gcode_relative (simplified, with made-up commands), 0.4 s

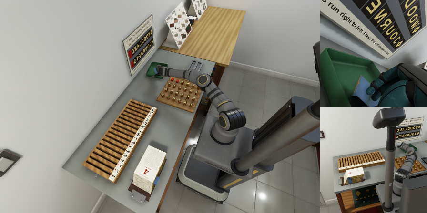R 663 -365 28, 22 -27 -94, 59 -73 35, 19, tips 13 23 104, 18 55 105, 4 55 105. Base. Camera 196 510 887, 28 -52 -81, -90 -43 -4

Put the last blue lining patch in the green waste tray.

G91 G1 X-13.2 Y21.4 Z29.7 A1.5 B-0.7 C-2.5 S19.9
